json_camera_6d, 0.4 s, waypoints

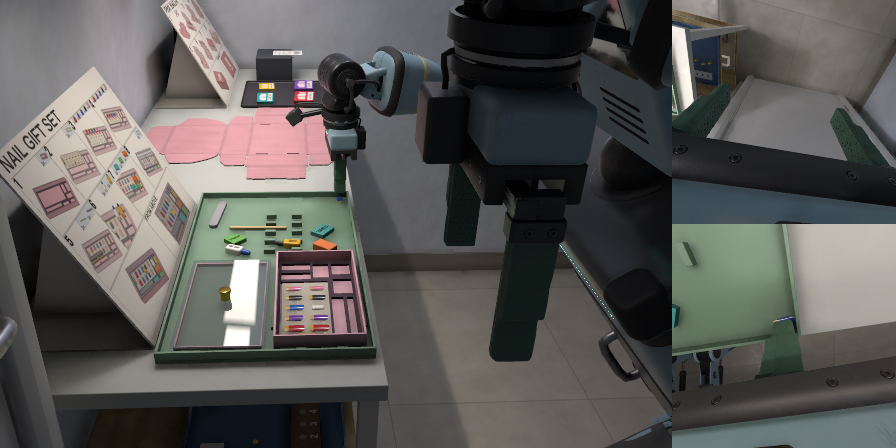R 7 -72 1218, -1 89 46, -11 -46 88, 0. L 88 31 384, -2 89 46, 5 46 -88, 110. Base. Camera 536, 2 -89 -46
{"right": {"position": [0.007, -0.072, 1.218], "rotation": [-0.994, 0.042, -0.104, -0.112, -0.461, 0.881], "gripper": 0.000}, "left": {"position": [0.088, 0.031, 0.384], "rotation": [0.999, -0.008, 0.051, 0.049, 0.464, -0.885], "gripper": 0.110}, "base": [0.000, 0.000, 0.000]}

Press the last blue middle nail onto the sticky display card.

{"right": {"position": [0.007, -0.070, 1.221], "rotation": [-0.993, 0.045, -0.110, -0.119, -0.464, 0.878], "gripper": 0.000}, "left": {"position": [0.088, 0.031, 0.384], "rotation": [0.999, -0.008, 0.051, 0.049, 0.463, -0.885], "gripper": 0.110}, "base": [0.000, 0.000, 0.000]}
